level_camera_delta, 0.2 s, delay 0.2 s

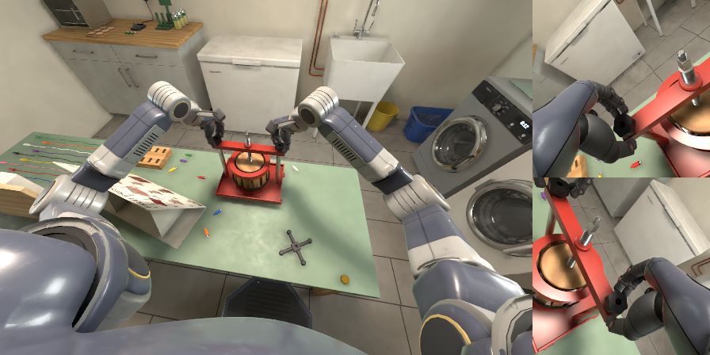R 51 438 455, 0 100 0, -45 0 89, 37, tips 15 20 125, 23 72 126, 6 73 126, -10 40 66, -21 39 59. L -179 437 487, 0 100 0, -23 0 -97, 39, tips 15 -20 124, 24 -73 125, 6 -74 125, -10 -41 66, -21 -39 60. Base. Camera 1471, 0 81 58, 100 0 0

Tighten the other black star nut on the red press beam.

R499500499500500500478t500508500i500497500m500491500r500500500l500500499 L500500500500500500490t500494500i499502500m500504500r500500500l500499499
